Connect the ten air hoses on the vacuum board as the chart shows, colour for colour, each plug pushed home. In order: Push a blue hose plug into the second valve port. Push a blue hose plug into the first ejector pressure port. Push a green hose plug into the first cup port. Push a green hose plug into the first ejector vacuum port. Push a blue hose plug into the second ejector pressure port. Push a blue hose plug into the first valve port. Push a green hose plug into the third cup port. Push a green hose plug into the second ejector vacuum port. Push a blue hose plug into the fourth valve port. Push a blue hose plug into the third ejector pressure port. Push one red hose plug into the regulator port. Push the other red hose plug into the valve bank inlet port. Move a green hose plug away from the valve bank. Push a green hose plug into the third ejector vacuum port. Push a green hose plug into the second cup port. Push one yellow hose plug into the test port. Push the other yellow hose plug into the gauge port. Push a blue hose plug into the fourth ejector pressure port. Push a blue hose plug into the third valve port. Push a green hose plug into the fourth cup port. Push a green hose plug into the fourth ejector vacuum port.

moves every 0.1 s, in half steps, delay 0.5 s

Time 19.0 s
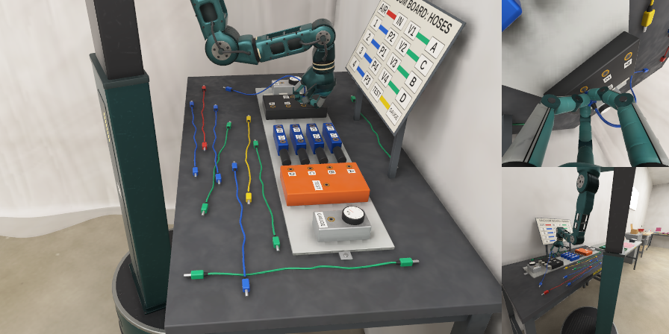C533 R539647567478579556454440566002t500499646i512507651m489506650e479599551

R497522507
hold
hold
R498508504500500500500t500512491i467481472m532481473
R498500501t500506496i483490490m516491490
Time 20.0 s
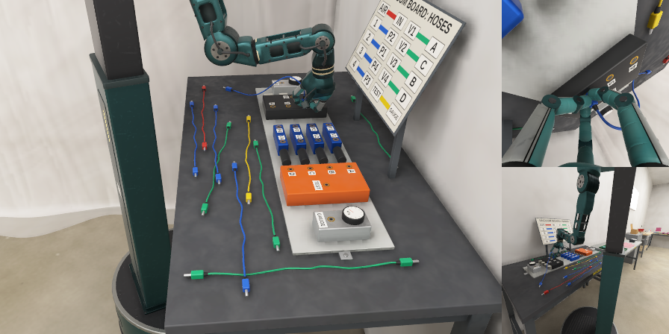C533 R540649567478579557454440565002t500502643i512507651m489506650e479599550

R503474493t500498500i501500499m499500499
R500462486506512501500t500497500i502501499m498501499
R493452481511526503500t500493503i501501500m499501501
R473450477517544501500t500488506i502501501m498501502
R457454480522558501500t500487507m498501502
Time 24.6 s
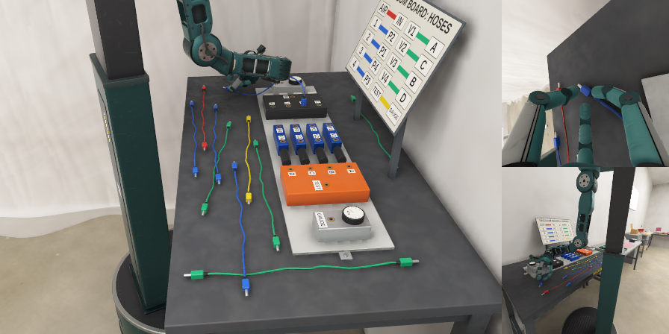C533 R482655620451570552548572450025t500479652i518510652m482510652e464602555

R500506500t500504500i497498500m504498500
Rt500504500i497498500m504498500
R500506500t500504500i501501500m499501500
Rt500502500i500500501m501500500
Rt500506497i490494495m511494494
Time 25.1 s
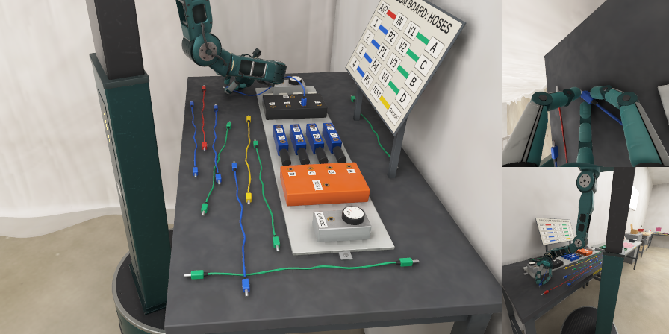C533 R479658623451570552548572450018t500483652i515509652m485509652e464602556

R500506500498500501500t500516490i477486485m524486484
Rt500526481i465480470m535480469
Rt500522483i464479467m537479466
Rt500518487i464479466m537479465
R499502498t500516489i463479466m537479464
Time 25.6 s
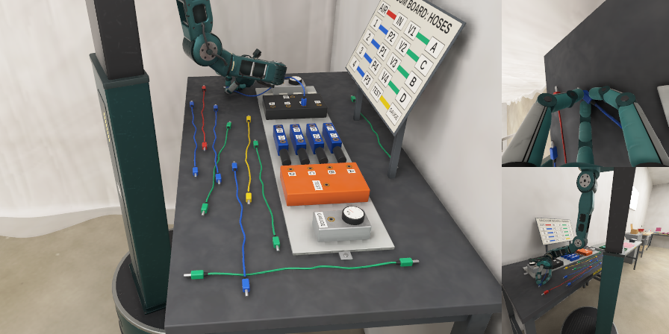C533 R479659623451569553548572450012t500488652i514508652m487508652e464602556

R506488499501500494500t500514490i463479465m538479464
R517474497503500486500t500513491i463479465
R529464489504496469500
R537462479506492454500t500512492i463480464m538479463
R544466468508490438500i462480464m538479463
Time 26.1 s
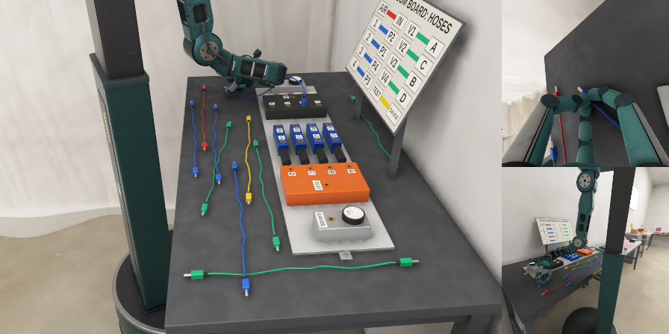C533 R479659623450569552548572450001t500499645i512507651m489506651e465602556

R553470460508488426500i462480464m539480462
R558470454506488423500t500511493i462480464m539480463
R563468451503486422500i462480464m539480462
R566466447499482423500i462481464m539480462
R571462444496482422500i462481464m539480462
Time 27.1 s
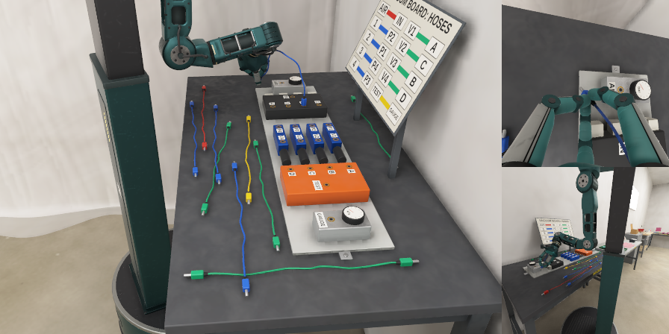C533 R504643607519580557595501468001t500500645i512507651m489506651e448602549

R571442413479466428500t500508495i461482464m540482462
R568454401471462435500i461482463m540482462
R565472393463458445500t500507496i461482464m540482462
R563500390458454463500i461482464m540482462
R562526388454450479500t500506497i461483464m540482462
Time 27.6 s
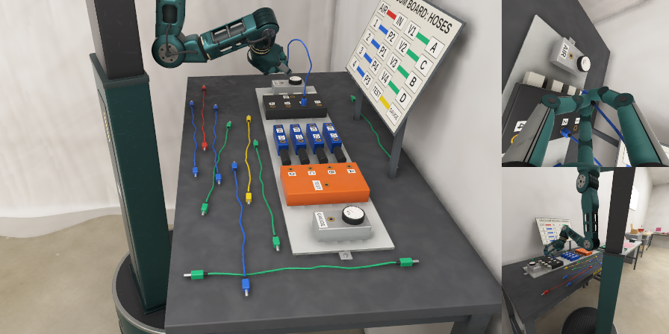C533 R524629589554558561577437492001t500500645i512507651m489506651e443601551

R560546389454446498500i461483464m540482462
R557556396455446514500t500505497i461483464m540482462
R550558410458448524500i462484466m539483464
R538556424465452527500t500504498i462484466m538484465
R520546449476466522500i461483464m539483463
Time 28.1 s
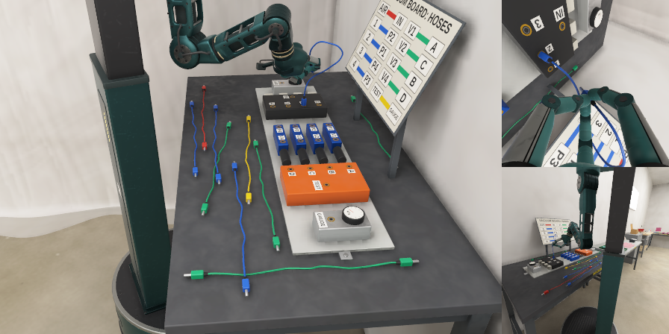C533 R541622562554550568534413537001t500500645i512507651m489506651e456602552

R507536470485480514500i461483463m540483461
R500526486492492505500i461483463m540483461
R499514494494498501500t500504499i461484464m540483462
R499508498t500503499i461484465m540483463
Ri461484464m539484463
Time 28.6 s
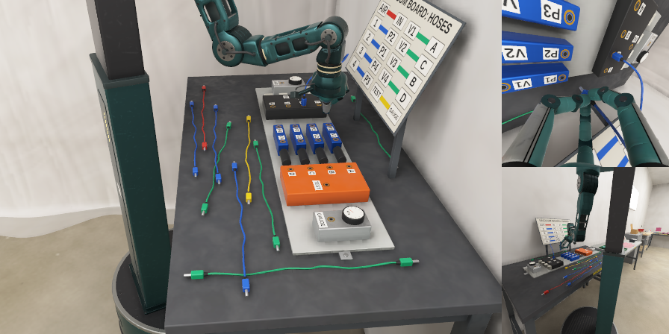C533 R552637538512577562517436575001t500500645i512507651m489506651e486596540

Rt500503499i462485466m539484464
Rt500502500i462485467m539485465
Rt500501500i462485467m538485465
Ri462485467m538485465
R500502500t500500501i463486468m538485466
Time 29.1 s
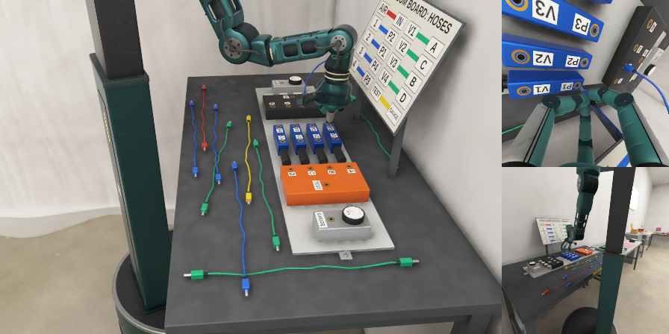C533 R552642535505581558515441580001t500499646i512507651m489506651e491594539

R502504499503498501500i463486468m538485466
R503508498i463486467m538485465
R503512498501498502500t500499501i463486468m538485466
R500514500i463486468m538486466
R499514503i463486468m538486466
R499516503i463486468m538486466
R500518504i462486467m539485465
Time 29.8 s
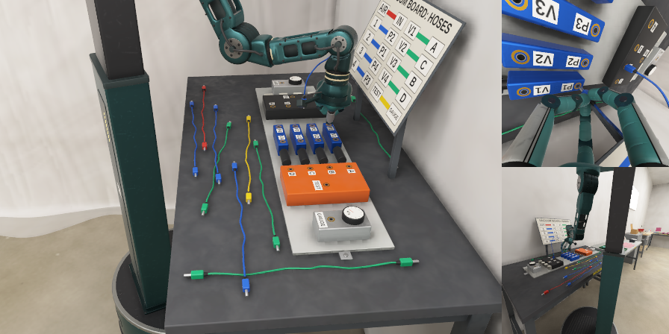C533 R552642535505581559514441579002t500499646i512507651m489506651e491594539

R500522504t500501501i461485466m540485464
R500522504i461485465m540485463
R500524507t500502500i461485464m540484462
R500526507t500516488i467481472m534480470
R500522507
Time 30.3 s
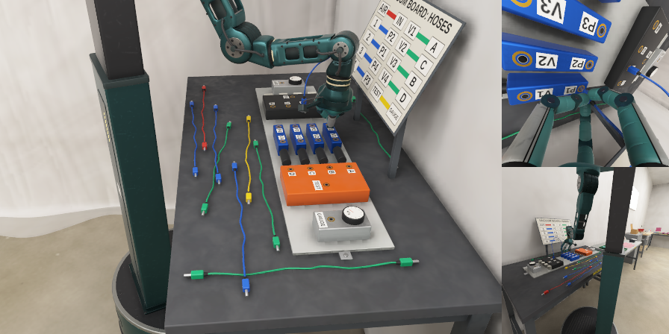C533 R553645535504580559514441579002t500498646i512507651m489506651e492593538

Rt500515488m533481471
Rt500515489i466480471m535480469
R501518509t500515488i465480468m536479467
hold
Ri464479468
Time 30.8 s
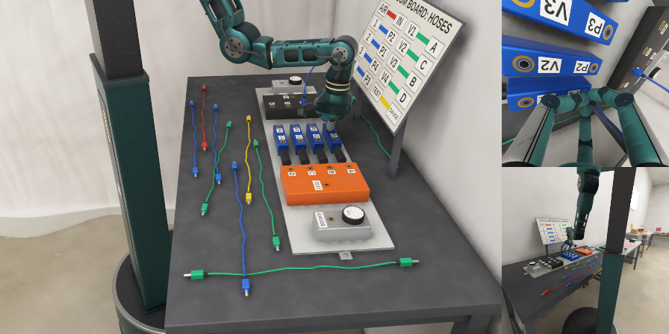C533 R553648535504580560514440579002t500498646i512507650m489506651e492593538

R501516509t500511492i471483478m529483477
R500508504t500504497i489494494m511494494
R498500501500500500500t500499500i500500501m500500501
R500498500t500498500i501500500m499500500
R501496502t500499501i499500500m501500500
R498492501t500499501i499500499m500500499
R500488500t500496501i502501499m498501499
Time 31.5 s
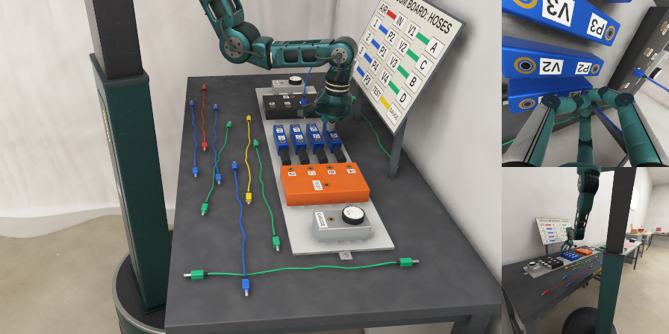C533 R553648535505580560514440579002t500501644i512507651m489506651e492593538

R498482497t500495500i502501499m497502499
R497476492502502499500t500498500i501500499m499500499
R489468486506510499500t500495502i502501500m498501500
R475464483511522495500t500490505i501501501m498501501
R447476479519540493500t500488505i502501501m497501501
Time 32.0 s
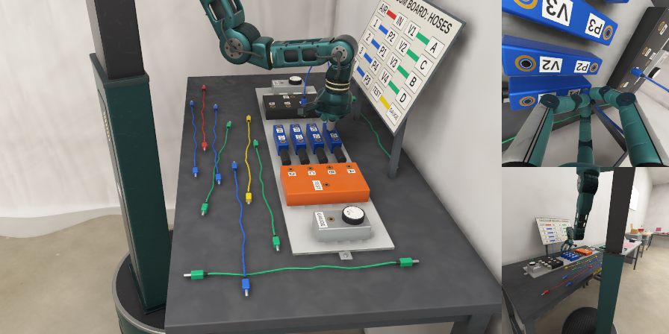C533 R553647534505580560513440579006t500499645i514508652m487508652e491594538

R422490481525554491500t500490504i502501501
R408500504530562491500t500493503i501501501
R409502536532562494500
R426502577533554500500
R448500606532540506500
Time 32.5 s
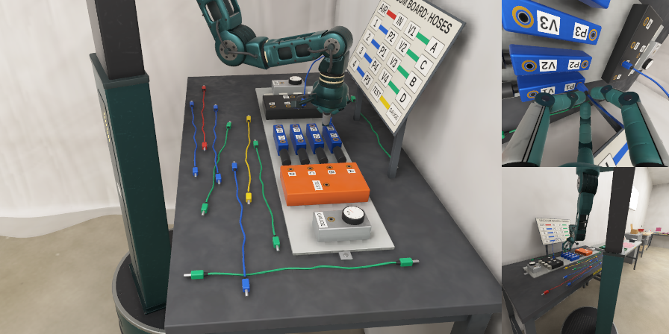C533 R549639531514577563521436574016t500489648i516510651m484509651e488595537

R464500619529526512500t500499500
R471502620527516516500
R473504619524510520500
R473506619521506527500
R471510620519504533500
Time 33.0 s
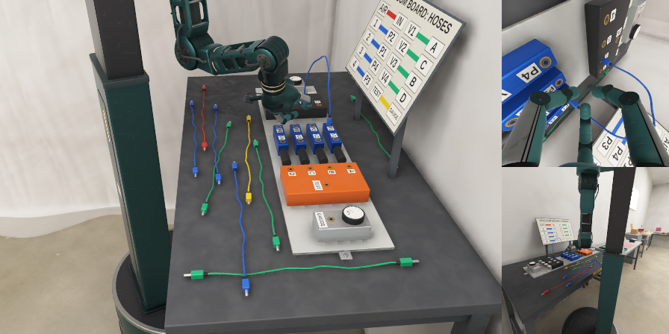C533 R529638540551558564548419535024t500480652i518510652m483510652e460602549

R469512619515504538500
R460514617509504541500
R454516614504504545500
R442514607501504547500
R432512599498504549500
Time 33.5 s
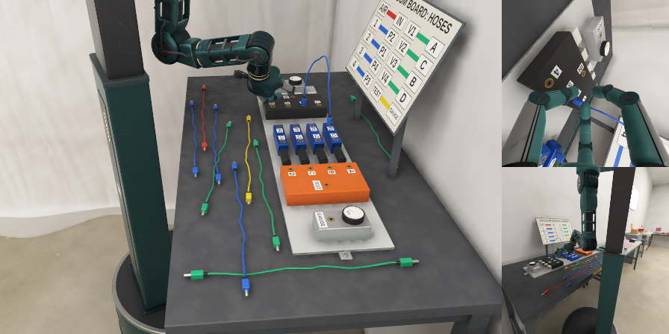C533 R521639572549554568566426510025t500479652i518510652m483510652e443601558

R419508589493502549500
R408504579489498547500
R397496565488496545500
R391492548488496545500
R386486534488494545500
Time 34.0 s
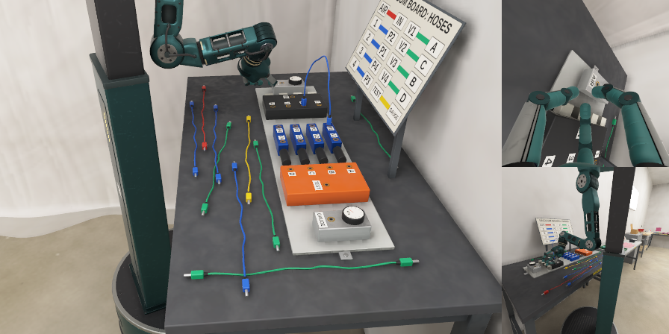C533 R507643602530567568590457503025t500479652i518510652m483510652e441601549

R383480524489492542500
R383474517489490542500
R383472510487488543500
R385468509487488543500
R388468506487488543500
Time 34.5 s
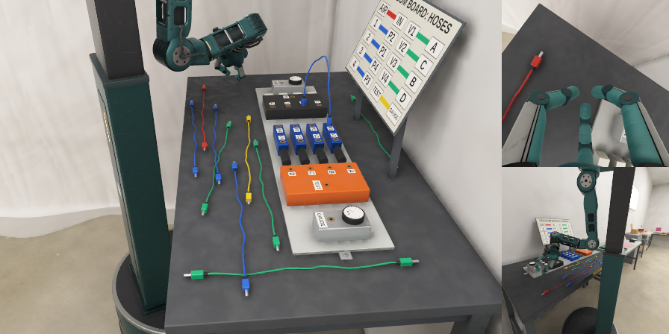C533 R480643618498580560600498505025t500479652i518510652m483510652e446601544

R398470507486488542500
R411472509488488538500
R431478510490490530500
R450486508491494522500
R474494507494496513500
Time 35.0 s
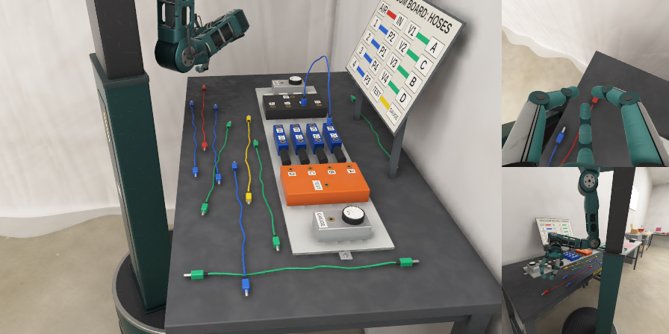C533 R447635621463580548592536511025t500479652i518510652m483510652e448601540

hold
hold
hold
hold
R500500500
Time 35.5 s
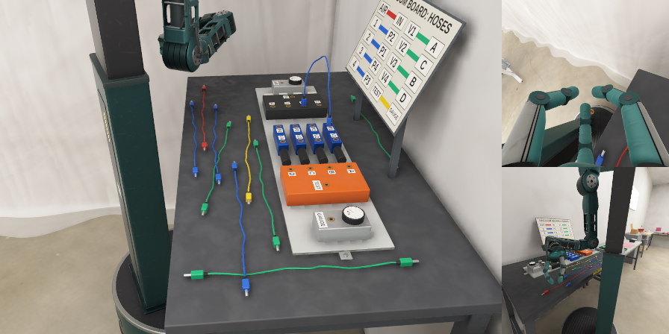C533 R428629621439571535578561512025t500479652i518510652m483510652e452601542

B497500494
B491500484
B483500471
B477501460
R496498498 B471501449
B466502442
R500500500 B461502434
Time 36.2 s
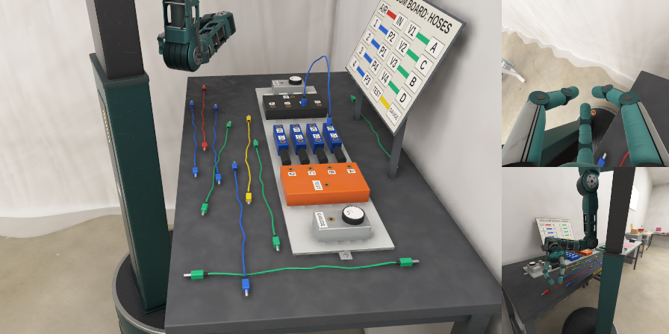C533 R427629622438570535578562512025t500479652i518510652m483510652e453601542

B458503428
R500500500500502500500 B456503423
B454503421
B453504420
B454504420
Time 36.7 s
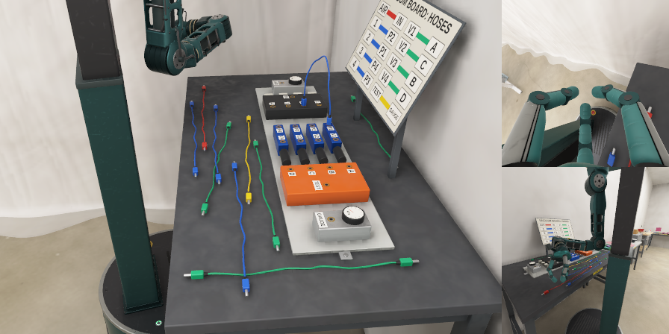C533 R428629618444570544579562500025t500479652i518510652m483510652e440601536

B456503425
B458503431
B462503435
B467502442
B472502453
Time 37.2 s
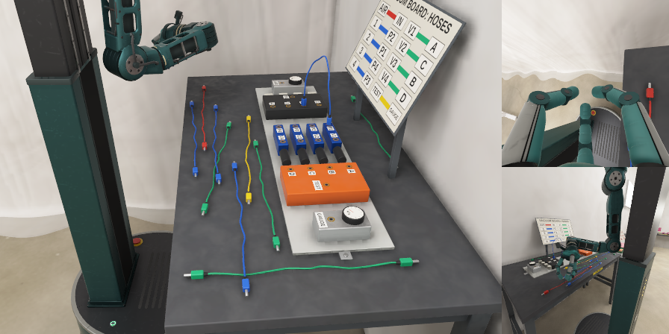C533 R427629611460570559575562477025t500479652i518510652m483510652e415601528

R501500502 B477501463
B484501473
B491501484
R502502499500498500500 B498501492
B506501490
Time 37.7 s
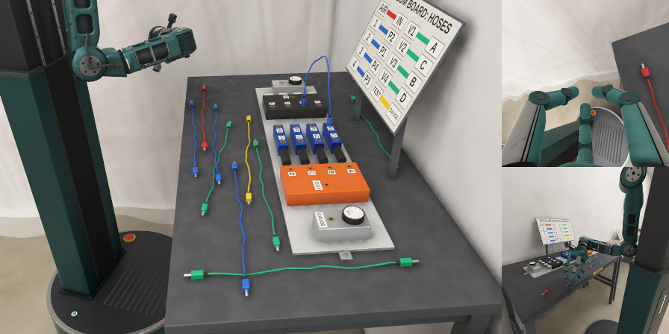C533 R423629605476570567567562459025t500479652i518510652m483510652e391601528

B516500478
B525500461
B534499448
R507500496 B541498438
B547497430
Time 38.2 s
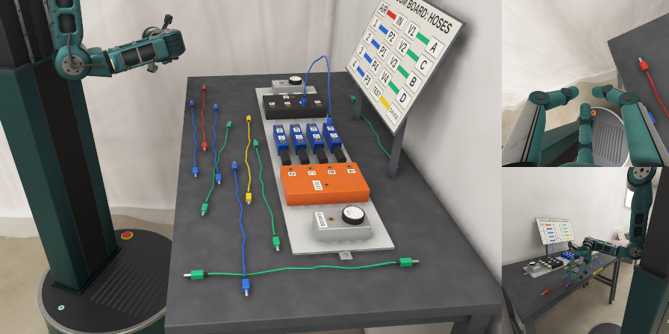C533 R422629604482571569564562454025t500479652i518510652m483510652e383601530

B551497424
R501498497500502500500 B554496420
B555496418
B555495419
B553496422
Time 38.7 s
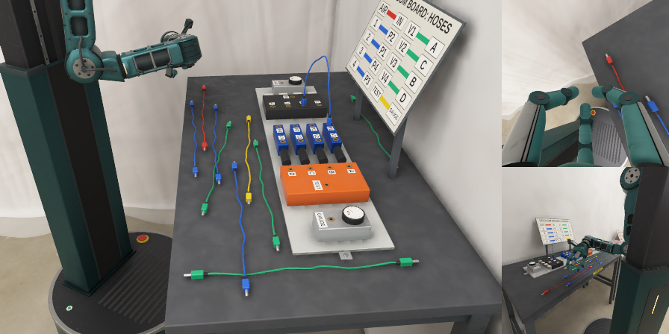C533 R443629591491571570557562446025t500479652i518510652m483510652e395601523

B549496429
B544496437
B538497447
R498500504 B530498460
B521498472
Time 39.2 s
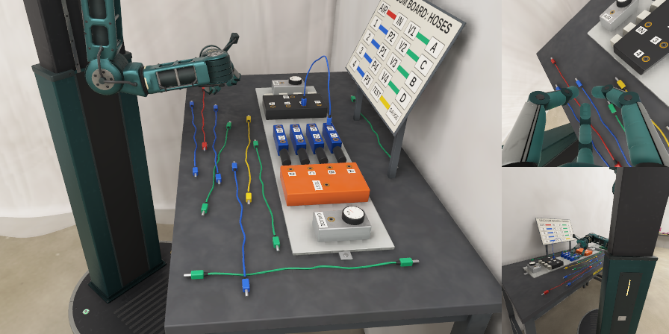C533 R479629557511571570539562432025t500479652i518510652m483510652e414601505

R496500505 B512499484
R497500507500498500500
hold
hold
hold
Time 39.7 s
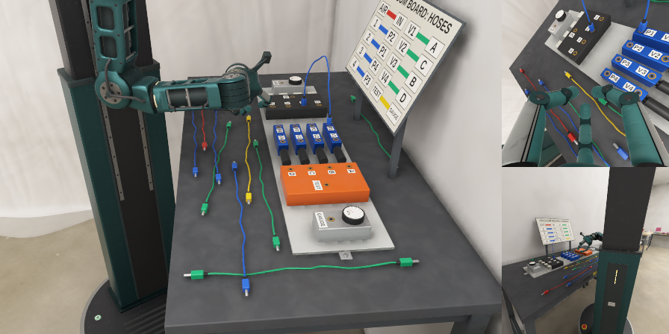C533 R500629523526570566523562425025t500479652i518510652m483510652e425601487

hold
R503488493503500505500 B500500500
R504484491506500513500
R504520483507502526500
R503568479510504539500
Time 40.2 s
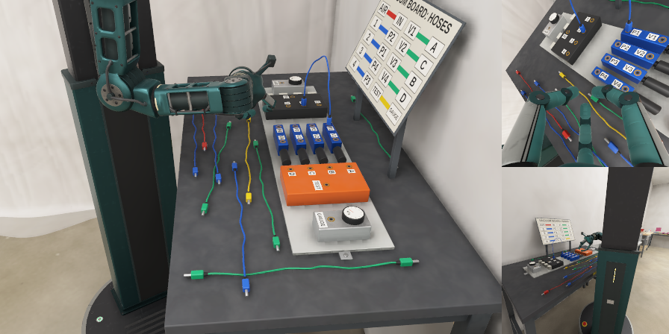C533 R502629520527570566522562424025t500479652i518510652m483510652e426601485

R503592479511504540500
R503590482508502535500
R501568494504502521500
R499544506
R498524508498500501500
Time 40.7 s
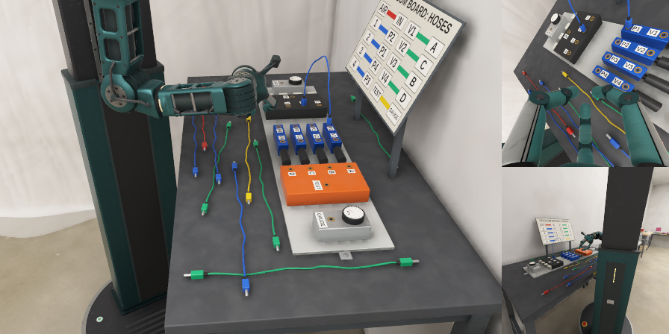C533 R502629518521571568515566427025t500479652i518510652m483510652e430602484

R499514506
R499506503
R500504500
R500502500
hold
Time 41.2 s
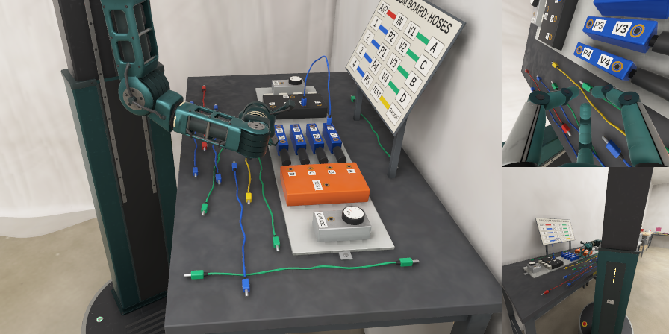C533 R502649515505569573496573431025t500479652i518510652m483510652e439602481

hold
R497508511
R498516523500502500500
R498522530
R496524531498502501500
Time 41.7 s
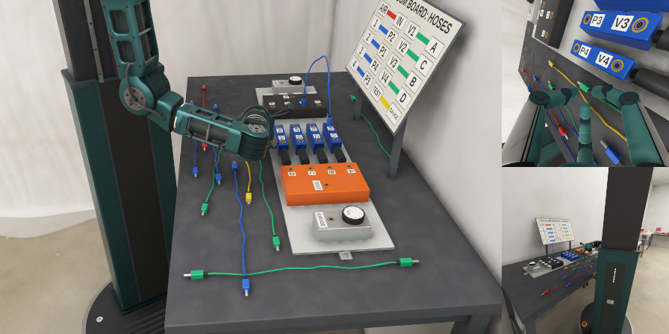C533 R502651516505569572496572431025t500479652i518510652m483510652e440602481

R495522527
R497518518t500502500i498499500m501499500
R499512510t500504500i496498500m503498500
R501506502t500504500
R500506500t500504500i496498500m503498500
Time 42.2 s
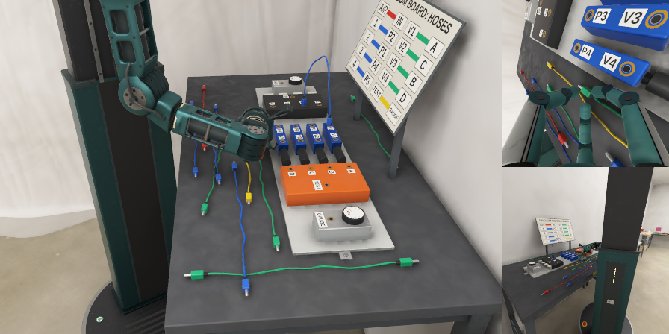C533 R502655521505569572495572431025t500479652i518510652m483510652e439602481

R500506500t500504500i496498500m503498500
Rt500504500i496498500m503498500
R500506500t500504500i501500500m499501500
Rt500501500i498499499m501499500
Rt500508496i488493493m512493494
